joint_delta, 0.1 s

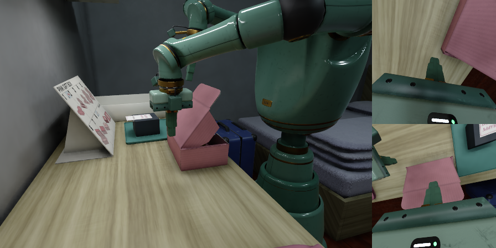R joints 116 15 -108 102 121 -87 110, 458 -24 280, 20 1 -98, 0 -100 -1, 0. L joints 92 24 -103 72 118 -85 -12, 559 137 143, 1 -8 -100, -99 -10 0, 0. Torso joints 371. Base. Camera 673 726 355, -25 -92 -30, -96 26 -1

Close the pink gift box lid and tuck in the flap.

R498499500498499500499500 L500500500499499500500500
